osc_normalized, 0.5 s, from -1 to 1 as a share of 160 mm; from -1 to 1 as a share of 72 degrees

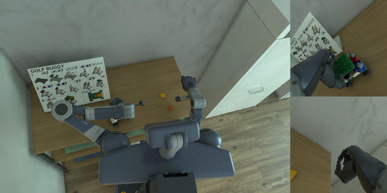R 520 -208 151, 50 0 -86, 86 9 50, 0, tips 18 40 105, 20 51 107, 7 44 67, -10 42 60, -22 40 55. L 358 199 114, -4 9 -100, -92 -39 1, 30, tips 17 -17 107, 16 -78 107, 6 -45 63, -10 -42 56, -22 -42 51. Base. Camera -162 173 1268, 46 -11 -88, -6 -99 9

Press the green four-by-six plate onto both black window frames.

[-0.006, -0.006, 0.003, 0.000, 0.000, 0.000, 1.00, 0.000, 0.000, 0.000, 0.000, 0.000, 0.000, 0.000, 0.000, 0.000, 0.000, 0.000, 0.000, 0.000, 0.000, 0.000, -0.005, -0.005, -0.090, -0.005, 0.012, 0.000, 0.70, 0.000, 0.000, 0.000, 0.000, 0.000, 0.000, 0.000, 0.000, 0.000, 0.000, 0.000, 0.000, 0.000, 0.000, 0.000, 0.000, 0.000, 0.000]
